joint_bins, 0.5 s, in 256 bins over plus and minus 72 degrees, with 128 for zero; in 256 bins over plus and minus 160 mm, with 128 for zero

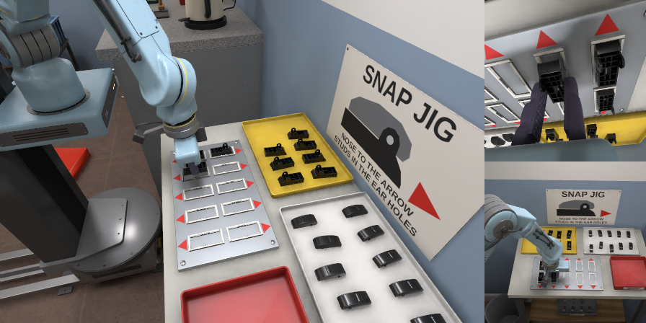R joints 50 43 5 109 -6 29 -55, 417 -356 42, 9 0 -100, 0 100 0, 21. Torso joints 517. Camera 431 -811 442, 16 72 -68, 97 -23 -2

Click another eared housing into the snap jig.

128 130 128 128 129 125 128 0 128
